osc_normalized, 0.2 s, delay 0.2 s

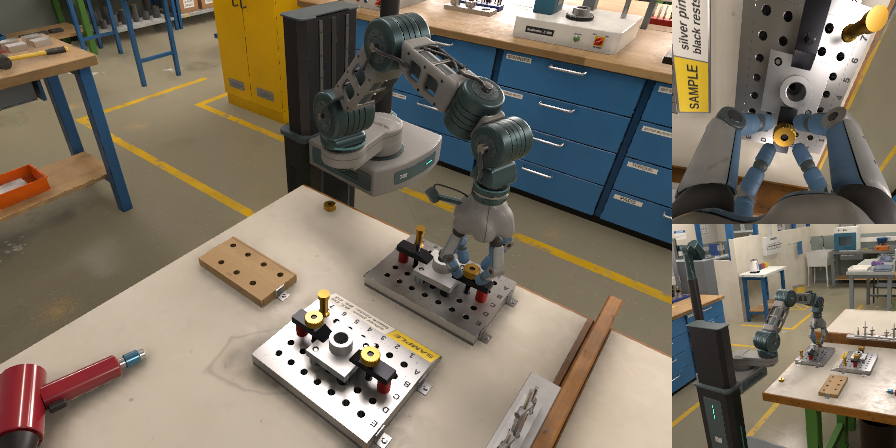R 533 -255 97, 0 0 -100, 44 90 0, 41, tips 0 -30 157, 30 0 157, 0 30 157, -30 0 157. Base. Camera 838 -917 703, -57 56 -60, 70 72 0

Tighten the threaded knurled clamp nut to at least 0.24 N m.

[0.003, 0.002, -0.005, 0.001, 0.001, 0.703, 0.48, 0.000, 0.000, 0.000, 0.000, 0.000, 0.000, 0.000, 0.000, 0.000, 0.000, 0.000, 0.000, 0.000, 0.000, 0.000]
